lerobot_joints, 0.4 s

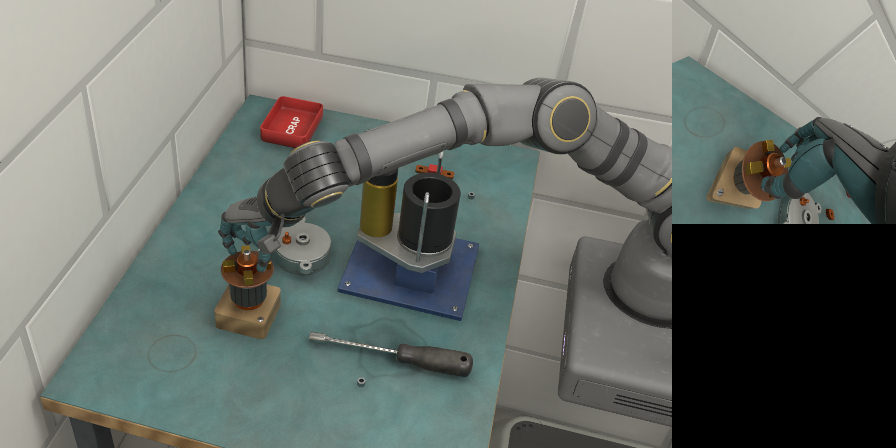R joints -9 51 35 56 -62 65 71, 629 210 119, 0 -1 -100, 93 -37 0, 25, tips 13 13 105, 13 66 105, 5 37 62. Torso joints 464. Base. Camera 320 977 901, 18 -73 -66, -96 -27 4
{"j1.pos": -9.4, "j2.pos": 50.5, "j3.pos": 35.2, "j4.pos": 56.2, "j5.pos": -62.3, "j6.pos": 64.6, "j7.pos": 71.0, "grip.pos": 31, "thumb_x.pos": 12.5, "thumb_y.pos": 13.4, "thumb_z.pos": 104.5, "index_x.pos": 13.0, "index_y.pos": 65.7, "index_z.pos": 105.1, "middle_x.pos": 5.2, "middle_y.pos": 36.7, "middle_z.pos": 62.3, "t1.pos": 464.2, "forward.pos": 0.0, "left.pos": 0.0, "turn_left.pos": 0.0}

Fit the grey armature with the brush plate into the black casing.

{"j1.pos": -9.1, "j2.pos": 50.6, "j3.pos": 35.0, "j4.pos": 57.7, "j5.pos": -62.5, "j6.pos": 63.0, "j7.pos": 71.4, "grip.pos": 32, "thumb_x.pos": 12.6, "thumb_y.pos": 13.2, "thumb_z.pos": 104.5, "index_x.pos": 13.1, "index_y.pos": 65.9, "index_z.pos": 105.2, "middle_x.pos": 5.2, "middle_y.pos": 36.8, "middle_z.pos": 62.5, "t1.pos": 464.2, "forward.pos": -0.1, "left.pos": 0.2, "turn_left.pos": 0.0}
